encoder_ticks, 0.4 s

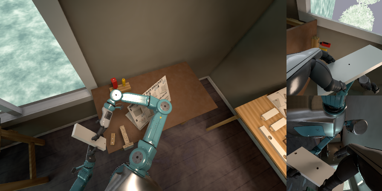R joints 73 90 -54 115 -15 71 63, 363 -249 1147, 38 67 -63, -57 71 41, 96, tips 15 -11 124, 21 103 125, 4 104 125. L joints 49 10 -86 96 -127 -22 -45, 352 -195 1044, -21 -61 76, -57 71 41, 69, tips 15 -6 124, 21 -90 125, 4 -91 125. Torso joints 285. Base. Camera 103 -211 1910, 17 -43 -89, -87 -49 7
2878,3072,1435,3356,1877,2854,2767,96,15,-11,124,21,103,125,4,104,125,2606,2167,1075,3138,606,1794,1535,69,15,-6,124,21,-90,125,4,-91,125,285,0,0,2048

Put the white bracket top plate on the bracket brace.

2854,3004,1417,3375,1821,2779,2770,81,15,3,126,21,96,127,4,99,125,2606,2166,1075,3139,606,1795,1534,54,18,-53,113,20,-57,121,4,-73,123,285,0,0,2048
